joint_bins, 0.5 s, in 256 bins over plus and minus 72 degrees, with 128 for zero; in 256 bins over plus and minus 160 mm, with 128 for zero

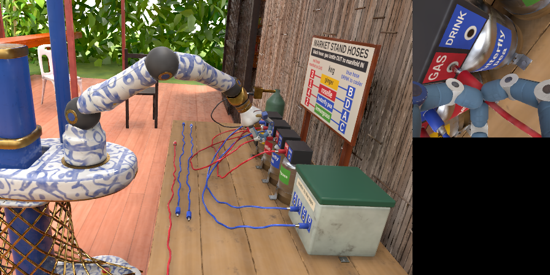R joints 25 52 61 89 94 -46 66, 718 118 180, 62 1 -78, -78 0 -62, 3, tips 0 -7 128, 10 3 133, -10 3 133. Torso joints 499. Base. Camera 404 -1018 606, 7 93 -36, 100 -4 7

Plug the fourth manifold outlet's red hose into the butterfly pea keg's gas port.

127 129 128 125 129 127 126 0 128 128 128 128 128 128 128 128 128 128 128 128 128
